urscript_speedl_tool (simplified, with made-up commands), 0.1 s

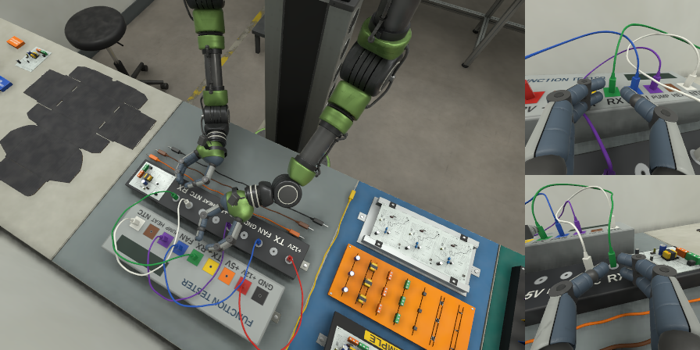R -231 733 317, -61 8 -79, -79 2 61, 13, tips 0 -14 143, 12 15 146, -12 17 146. L -144 682 138, -65 9 -76, -76 3 65, 22, tips 0 20 146, 12 -18 147, -12 -21 147. Base. Camera 796, -1 91 42, 100 1 0

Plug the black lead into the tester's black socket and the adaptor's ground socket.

right: speedl(in_tool([0.036, 0.010, -0.088, 0.04, -0.20, -0.49]), a=5)
right: rq_move(220)
right: set_thumb([0.000, -0.020, 0.010])
right: set_index([0.000, 0.000, 0.000])
right: set_middle([0.000, 0.000, 0.000])
left: speedl(in_tool([0.032, -0.004, -0.119, -0.33, 0.04, 0.23]), a=5)
left: rq_move(214)
left: set_thumb([0.000, 0.000, 0.000])
left: set_index([0.000, 0.000, 0.000])
left: set_middle([0.000, 0.000, 0.000])
set_base([0.000, 0.000, 0.00])
